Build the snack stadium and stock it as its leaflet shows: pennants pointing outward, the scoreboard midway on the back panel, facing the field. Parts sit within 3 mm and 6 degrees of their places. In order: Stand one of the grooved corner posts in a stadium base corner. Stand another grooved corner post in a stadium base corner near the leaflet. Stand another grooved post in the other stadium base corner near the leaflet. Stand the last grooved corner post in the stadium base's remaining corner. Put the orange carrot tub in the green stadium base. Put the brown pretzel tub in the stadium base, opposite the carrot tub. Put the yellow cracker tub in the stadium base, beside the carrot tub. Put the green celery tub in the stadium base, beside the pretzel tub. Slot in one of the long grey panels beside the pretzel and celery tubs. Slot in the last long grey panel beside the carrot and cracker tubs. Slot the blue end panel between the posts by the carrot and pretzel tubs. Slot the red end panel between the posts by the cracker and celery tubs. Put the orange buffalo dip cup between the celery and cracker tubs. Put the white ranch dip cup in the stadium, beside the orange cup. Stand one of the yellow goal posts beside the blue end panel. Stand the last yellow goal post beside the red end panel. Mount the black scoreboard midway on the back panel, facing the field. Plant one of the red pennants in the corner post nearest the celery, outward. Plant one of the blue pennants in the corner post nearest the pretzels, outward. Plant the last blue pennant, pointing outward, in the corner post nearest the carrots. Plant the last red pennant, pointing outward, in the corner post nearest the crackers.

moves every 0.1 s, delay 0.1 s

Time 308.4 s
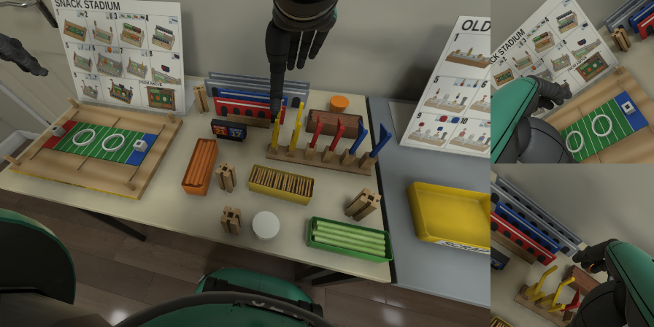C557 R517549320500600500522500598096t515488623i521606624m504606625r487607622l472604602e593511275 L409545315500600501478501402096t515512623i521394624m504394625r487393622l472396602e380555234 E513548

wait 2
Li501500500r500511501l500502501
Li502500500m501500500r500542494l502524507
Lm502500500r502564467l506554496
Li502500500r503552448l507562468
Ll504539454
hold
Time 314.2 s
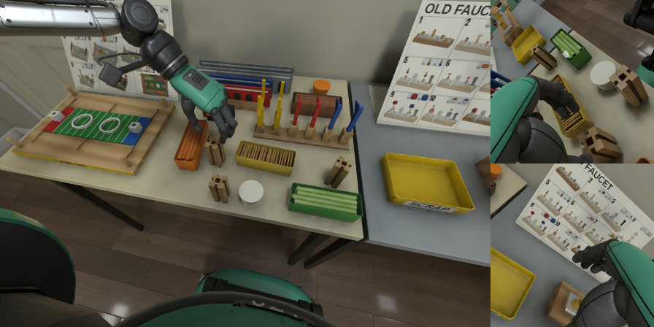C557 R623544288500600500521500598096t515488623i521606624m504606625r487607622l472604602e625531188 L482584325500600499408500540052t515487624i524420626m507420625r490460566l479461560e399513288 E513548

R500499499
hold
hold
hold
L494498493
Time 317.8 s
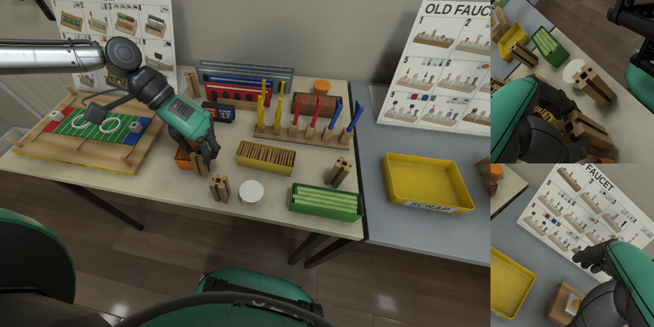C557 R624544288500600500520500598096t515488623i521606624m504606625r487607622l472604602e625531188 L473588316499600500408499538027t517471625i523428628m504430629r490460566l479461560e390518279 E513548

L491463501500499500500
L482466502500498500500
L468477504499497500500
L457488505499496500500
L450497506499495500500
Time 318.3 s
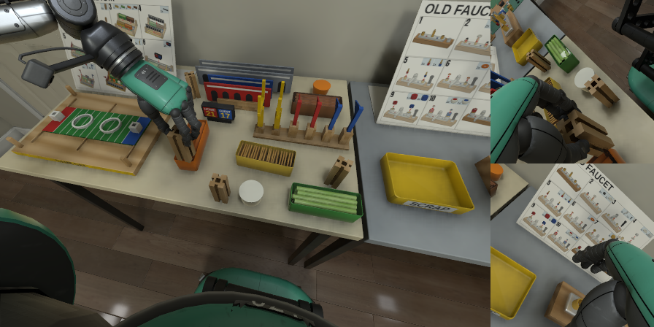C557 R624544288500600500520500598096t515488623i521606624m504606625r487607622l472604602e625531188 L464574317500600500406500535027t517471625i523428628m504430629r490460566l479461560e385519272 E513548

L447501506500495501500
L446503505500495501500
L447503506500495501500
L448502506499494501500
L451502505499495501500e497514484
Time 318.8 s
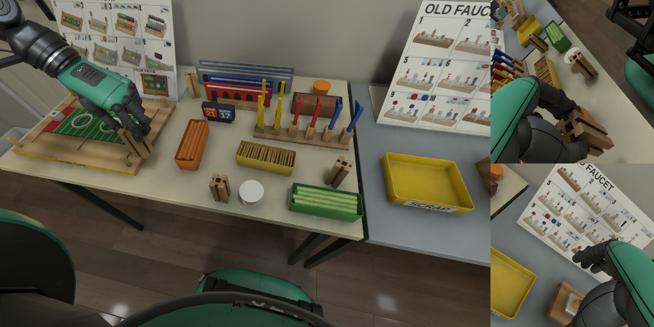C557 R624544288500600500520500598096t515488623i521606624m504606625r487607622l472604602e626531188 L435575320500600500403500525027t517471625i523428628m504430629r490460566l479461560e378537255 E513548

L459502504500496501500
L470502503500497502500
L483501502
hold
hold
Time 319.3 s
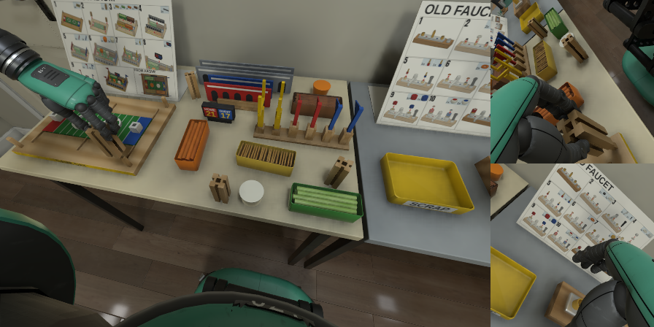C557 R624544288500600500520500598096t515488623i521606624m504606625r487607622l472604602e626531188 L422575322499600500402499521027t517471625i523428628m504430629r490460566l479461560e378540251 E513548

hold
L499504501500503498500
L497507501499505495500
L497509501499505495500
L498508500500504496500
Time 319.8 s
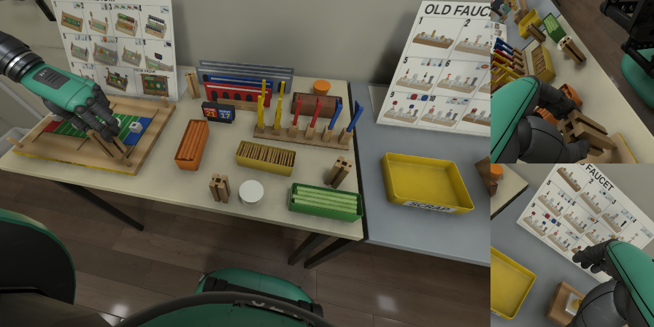C557 R624545288500600500520500598096t515488623i521606624m504606625r487607622l472604602e626531188 L421578322504600499403504526027t517471625i523428628m504430629r490460566l479461560e378539252 E513548

L499507500
L500505500
L500503500
hold
hold
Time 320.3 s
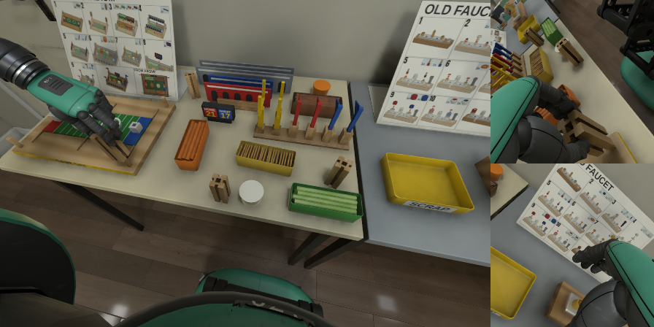C557 R624545288500600500520500598096t515488623i521606624m504606625r487607622l472604602e625531188 L421580322506600500404506528027t517471625i523428628m504430629r490460566l479461560e378539252 E513548

hold
L500503499
L500507499
L499513499
L499518500
L500522500
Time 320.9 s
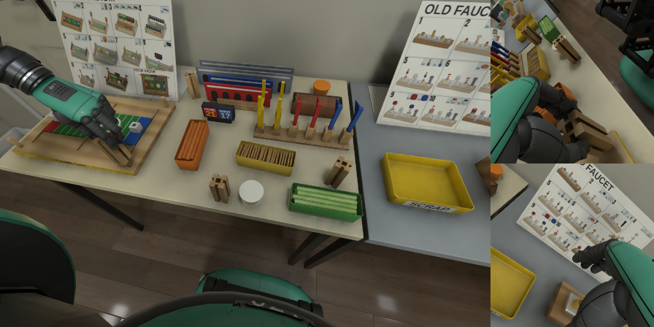C557 R624545288500600500520500598096t515488623i521606624m504606625r487607622l472604602e625531188 L421585322506600500404506528027t517471625i523428628m504430629r490460566l479461560e378540252 E513548

L500521500
L500514499
hold
hold
Lt498500500
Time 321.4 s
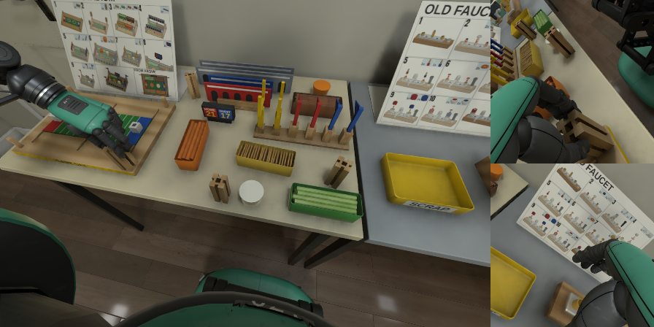C557 R624545288500600500520500598096t515488623i521606624m504606625r487607622l472604602e625531188 L421591322506600500404506528027t517471625i523428628m504430629r490460566l479461560e378540252 E513548

Lt497501500
Le501507499
Lt497498499e502512500
Lt498496499e503516500
Le504519500
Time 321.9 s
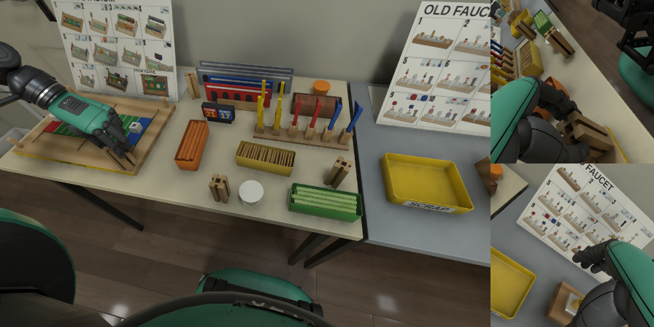C557 R624545288500600500520500598096t515488623i521606624m504606625r487607622l472604602e625531188 L421591322506600500404506528028t515474625i522430628m504431629r490460566l479461560e378543252 E513548

L500500501e505521500
Le506522501
Le508524501
L500501500t499499500i500501500m500502500e507520502
Lt501500500i500501500m500501500e504510501
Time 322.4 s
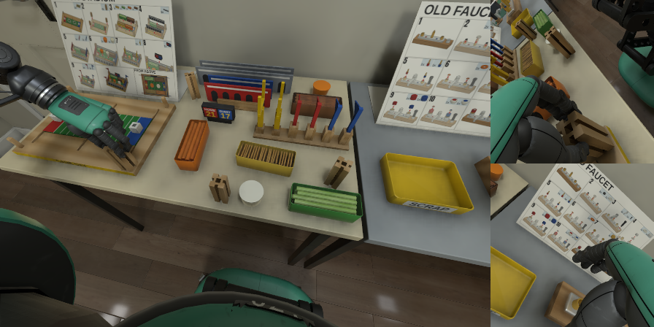C557 R624545288500600500520500598096t515488623i521606624m504606625r487607622l472604602e625531188 L421591322506600500404506527028t515474625i522430628m504431629r490460566l479461560e381556252 E513548

Lt500501500i500499500m500499500
Lt500502500i500498500m500498500
L500499500t499502500i499497500m500497500
L500498500t500503500i499497500m500497500
L500491500t500508500i500492498m501493498
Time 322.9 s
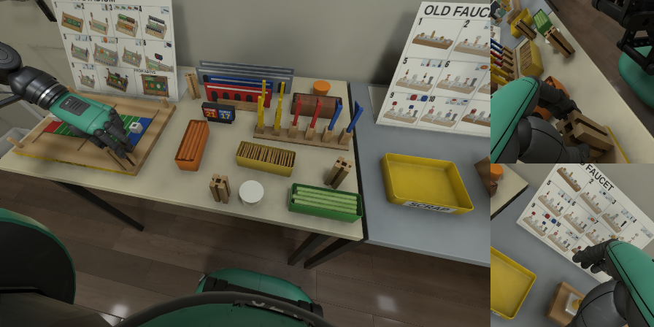C557 R624545288500600500520500598096t515488623i521606624m504606625r487607622l472604602e626531188 L421591322506600500404505527034t515476625i522427628m503428629r490460566l479461560e382556252 E513548

L500480500t500512500i501491498m501491497
L503469500500499500500t500511500i501492498m502491497
L508461500499498500500t500506500i501497499m502495498
L522466498499494500500t500501499i501500499m501499499
L539481496500489500500m501501499
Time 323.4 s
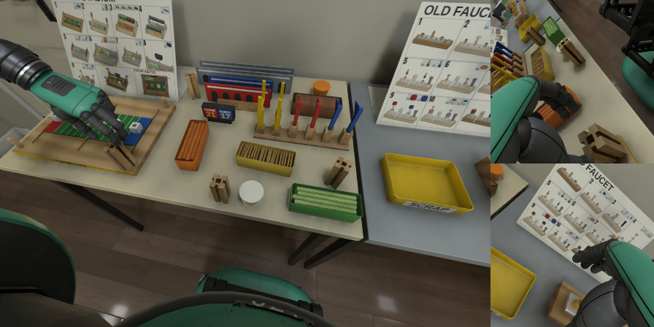C557 R624545288500600500520500598096t515488623i521606624m504606625r487607622l472604602e626531188 L425577322505600500403505524054t515488625i523419626m506419626r490460566l479461560e381553254 E513548

L553495494500486500500i501501500
L558500494500485500500
L559501494500484500500
L558502493500484500500
L552502494500486500500
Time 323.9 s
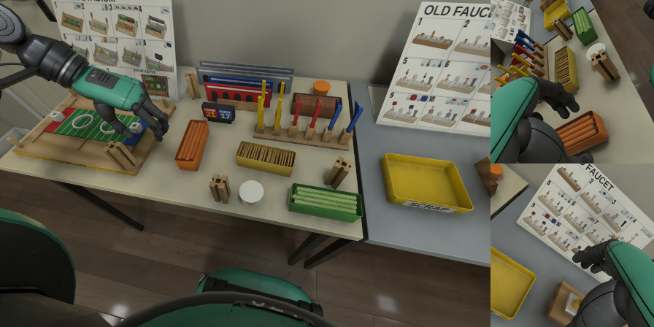C557 R624545288500600500520500598096t515488623i521606624m504606625r487607622l472604602e625531188 L453576319504600500400504498053t515487624i524420626m506420625r490460566l479461560e381552256 E513548

L541501496501489500500
L533501497501491499500
L529501497500492499500
L531502497500491499500e506500516
L541502496500489500500e518536525
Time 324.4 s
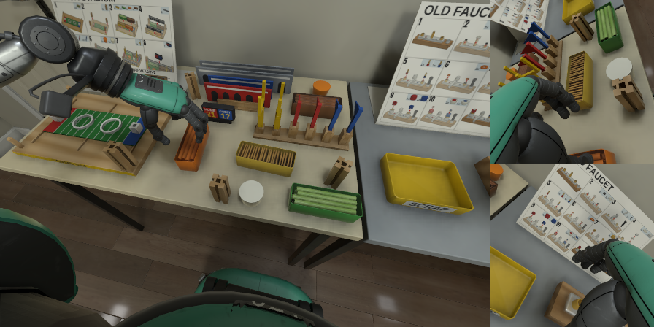C557 R624545288500600500520500598096t515488623i521606624m504606625r487607622l472604602e625531188 L470577317502600500402502481053t515487624i524420626m506420625r490460566l479461560e381542262 E513548

L553502495500487500500
L559501495501485500500
L560501494501484500500
L559501493500484501500
L559501492500484501500
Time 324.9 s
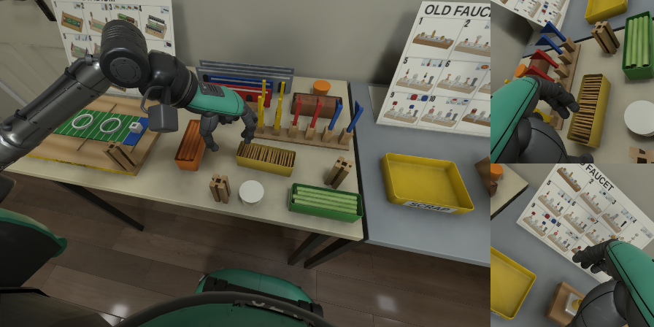C557 R624545288500600500520500598096t515488623i521606624m504606625r487607622l472604602e625531188 L499578314502600500410501456053t515487624i524420626m506420625r490460566l479461560e402565282 E513548

L558502493501484501500
L558502493501484500500e562511530
L558502493500484500500e563505526
L558503493500484501500
L558503493500484501500
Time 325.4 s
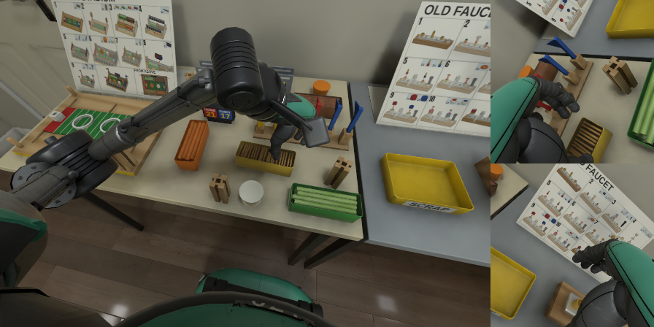C557 R624545288500600500520500598096t515488623i521606624m504606625r487607622l472604602e626531188 L528579311500600500426500433053t515487624i524420626m506420625r490460566l479461560e435570298 E513548

L558503493500485501500e565495510
L557504493500485501500e559481511
L550507494500486501500e549474510
L534514497501490500500e530485504
L517519499e512499499
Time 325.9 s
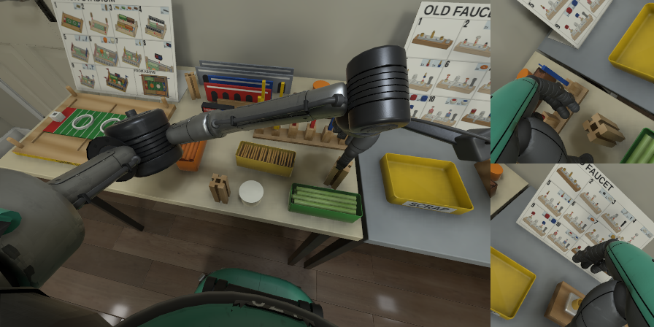C557 R624545288500600500520500598096t515488623i521606624m504606625r487607622l472604602e625531188 L553581308498600500443499418053t515487624i524420626m506420625r490460566l479461560e459564302 E513548

L505514500500498499500
hold
L499501500
hold
hold
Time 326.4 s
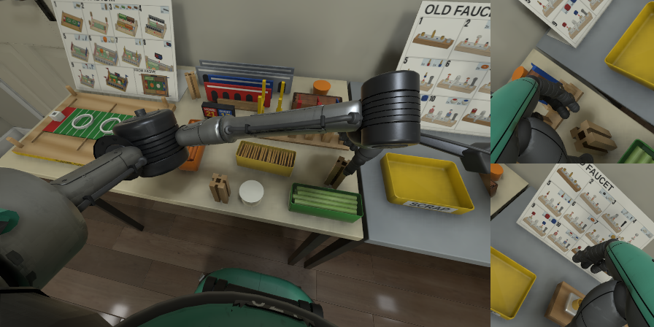C557 R624545288500600500520500598096t515488623i521606624m504606625r487607622l472604602e625531188 L556585308499600500445500416053t515487624i524420626m506420625r490460566l479461560e462564302 E513548

L499504504
L497509507499500499500
L497514507499499499500
L498517504
L499521501
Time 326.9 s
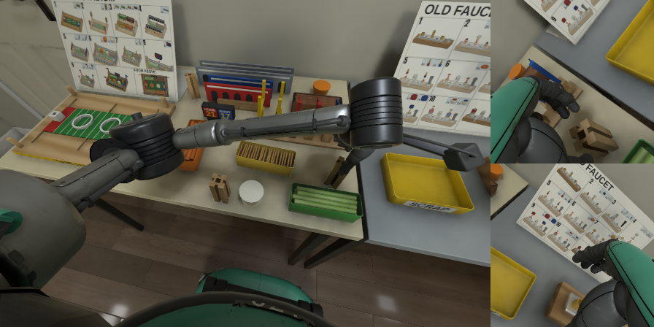C557 R624545288500600500520500598096t515488623i521606624m504606625r487607622l472604602e626531188 L555590310500600499446500416053t515487624i524420626m506420625r490460566l479461560e460566301 E513548

L499521500
L500514500
L500505500
L500500500
hold
Lt501492500i497507499m497505500
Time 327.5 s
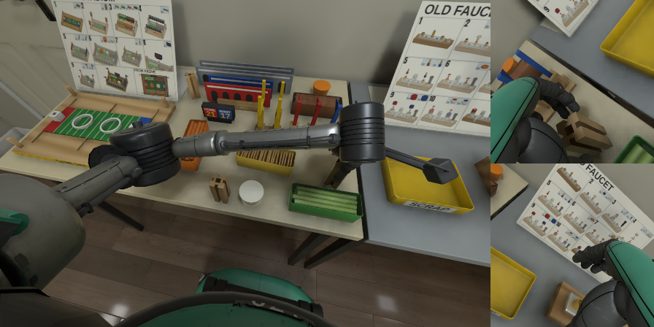C557 R624545288500600500520500598096t515488623i521606624m504606625r487607622l472604602e625531188 L555596310500600500446500416053t515487624i524420626m506420625r490460566l479461560e459569300 E513548

Lt501489501i498503501m497504502
Lt501489501i500504501
Lt501490500i501504501m499504501
Li500504501m499504501
Li500504501m500504501
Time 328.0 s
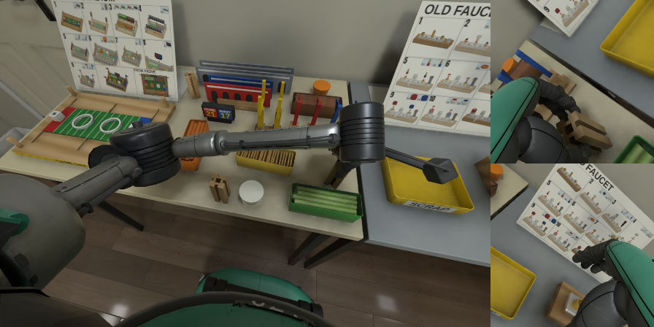C557 R624545288500600500520500598096t515488623i521606624m504606625r487607622l472604602e625531188 L555596310500600500446500416032t517473625i523427627m503426627r490460566l479461560e459569300 E513548

Li499504500m500504501
Li500504500m500504501
Lt500497499m500505500
Lt500494499i500503500m500504500
Lt500492499m500505500
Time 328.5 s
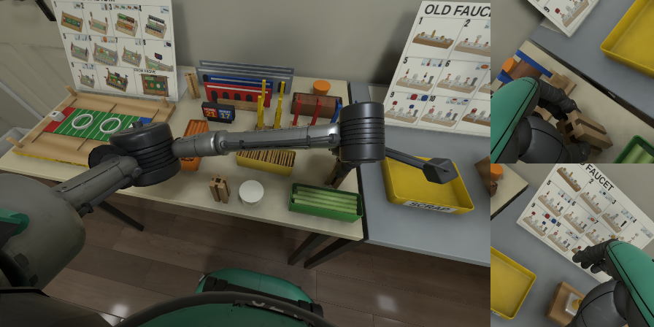C557 R624545288500600500520500598096t515488623i521606624m504606625r487607622l472604602e625531188 L555596310500600500446500416028t517473624i523429628m503430629r490460566l479461560e459568300 E513548

Lt499490498
Lt499489498
L500498500
L500488500
L500476500
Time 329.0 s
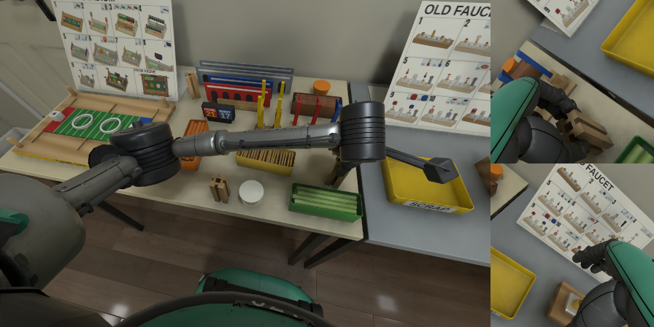C557 R624545288500600500520500598096t515488623i521606624m504606625r487607622l472604602e625531188 L555595310500600500446500416027t517471625i523428628m503429630r490460566l479461560e459568300 E513548

L498465501
L494462502e503483508
L483464505500499500500e490478512
L470470508500498500500e476477514
L456481512500496500500e462487509
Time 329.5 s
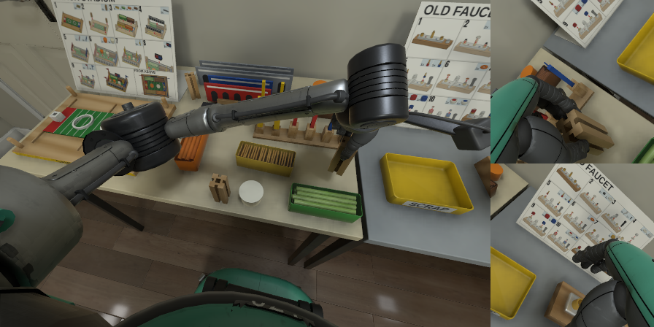C557 R624545288500600500520500598096t515488623i521606624m504606625r487607622l472604602e625531188 L550579312500600500447500415027t517471625i523428628m503429630r490460566l479461560e459562303 E513548

L448491513499496500500e453497502
L444497515499496501500e448501496
L444498517500496501500e447500493
L445499519500495501500e447499489
L446499522499495500500e448497486
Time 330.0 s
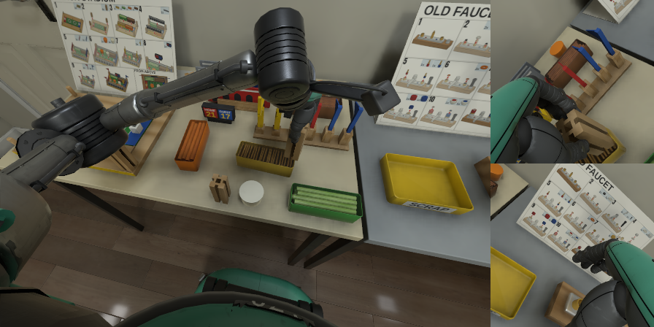C557 R624545288500600500520500598096t515488623i521606624m504606625r487607622l472604602e625531188 L521575320501600500454500411027t517471625i523428628m503429630r490460566l479461560e430558303 E513548

L448499526499495500500e450494483
L449499528500496501500
L451498530500496501500
L452498532500496501500e465494479
L453498534500495501500
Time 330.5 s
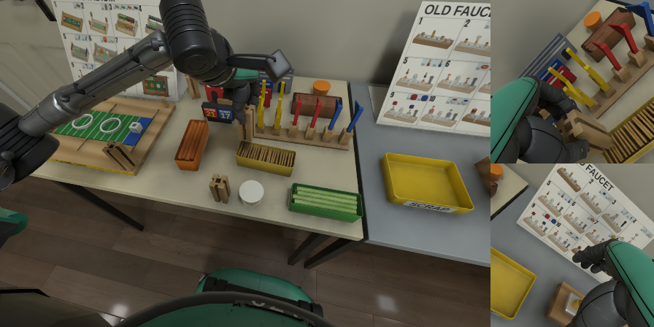C557 R624545288500600500520500598096t515488623i521606624m504606625r487607622l472604602e626531188 L496574334500600499461500408027t517471625i523428628m503429630r490460566l479461560e407555293 E513548

L454499535500495500500
L454499535500495500500
L454498535500495500500
L455498535501496500500
L455498536501496500500
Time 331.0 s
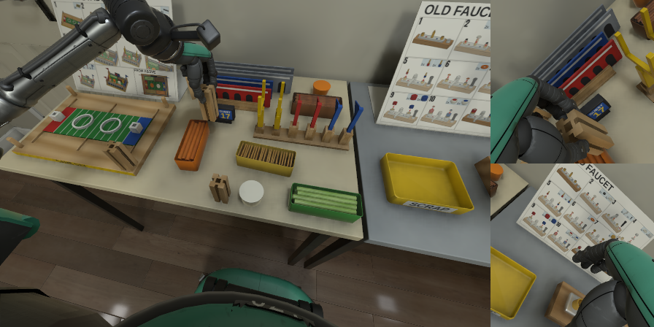C557 R624545288500600500520500598096t515488623i521606624m504606625r487607622l472604602e625531188 L472573352501600499468500405027t517471625i523428628m503429630r490460566l479461560e396550284 E513548

L455498536500495501500
L455498535500495501500
L454499535501495500500
L454499535501496500500
L455498535500496500500e500495502
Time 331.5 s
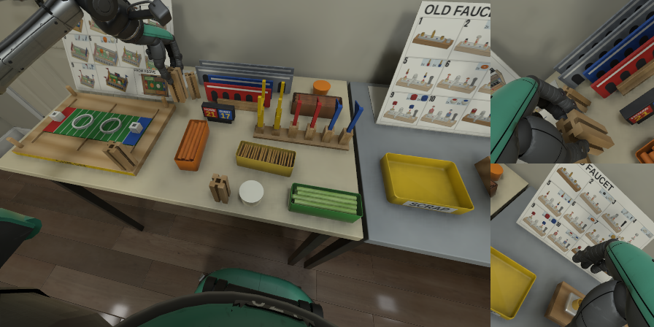C557 R624545288500600500520500598096t515488623i521606624m504606625r487607622l472604602e625531188 L451572368501600500475500403027t517471625i523428628m503429630r490460566l479461560e393548282 E513548

L458499532500496501500
L470507524501496501500
L483515513
L493513505
hold
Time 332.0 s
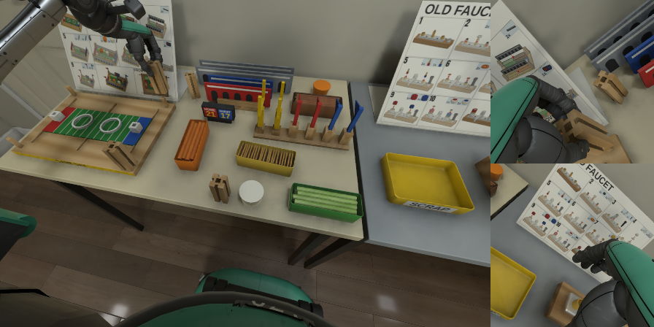C557 R624545288500600500520500598096t515488623i521606624m504606625r487607622l472604602e626531188 L435576380500600499480499402027t516471625i523428628m503429630r490460566l479461560e394547283 E513548

hold
hold
hold
L498503498502502500500
L496505497504504500500
